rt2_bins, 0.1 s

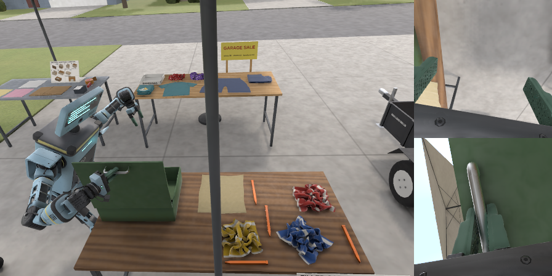R 565 -339 462, 38 93 3, 0 3 -100, 12. L 384 331 352, 29 2 -96, -5 100 1, 110. Base. Camera 1199 -1173 1265, -17 81 -56, 98 17 -5

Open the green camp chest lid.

0 128 126 128 129 128 128 236 128 128 128 128 128 128 0 128 128 128
